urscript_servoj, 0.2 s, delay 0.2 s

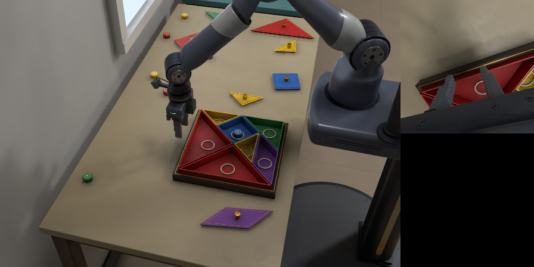R joints -23 57 74 0 49 25, 541 206 90, 0 -1 -100, -2 -100 1, 46. Torso joints 582. Base. Camera 164 1215 1075, 22 -70 -68, -96 -28 -2
servoj([-0.4067, 1.0022, 1.2920, -0.0075, 0.8504, 0.4302])
rq_move(149)
set_torso([0.582])
set_base([0.000, 0.000, 0.0000])

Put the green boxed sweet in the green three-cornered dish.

servoj([-0.4251, 1.2188, 0.8286, -0.0094, 1.0882, 0.4669])
